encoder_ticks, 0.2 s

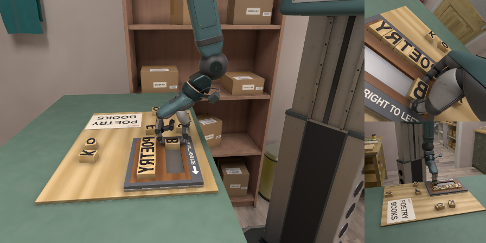R joints 31 76 118 -51 2, 414 -192 41, 1 2 -100, 84 -54 0, 28, tips 15 15 124, 15 72 126, 7 44 66. Torso joints 931. Base. Camera 734 325 359, -52 -76 -39, -82 57 0
2398,2909,3394,1468,2070,28,15,15,124,15,72,126,7,44,66,931,0,0,2048

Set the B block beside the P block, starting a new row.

2398,2897,3404,1469,2070,42,15,4,124,15,86,126,7,43,69,931,0,0,2048
